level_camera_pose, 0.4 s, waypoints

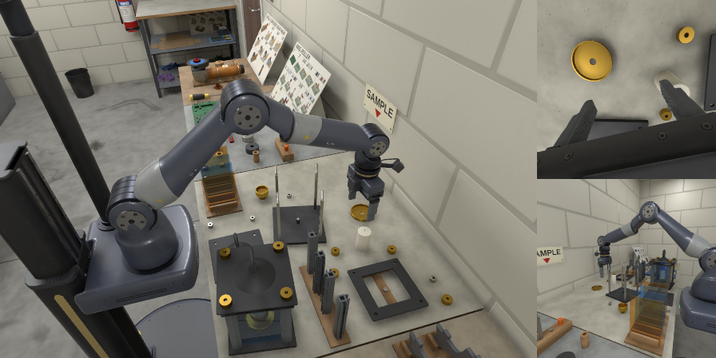R 232 706 731, 0 100 -1, 34 -1 -94, 88. Base. Camera 1652, -3 63 78, 100 5 0
R558677433500600499534499406088 B500500500

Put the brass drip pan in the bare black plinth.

R564688448500600500534500406088
